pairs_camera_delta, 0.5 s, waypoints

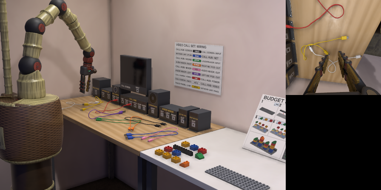R -422 -40 2575, -15 93 33, -62 17 -77, 36. Base. Camera 1451, 0 -98 -21

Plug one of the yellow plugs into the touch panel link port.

position x=+2 y=+22 z=-26 rotation rx=-0.3 ry=-38.8 rz=-8.6 | base forward=+0 left=+0 turn_left=+0.0
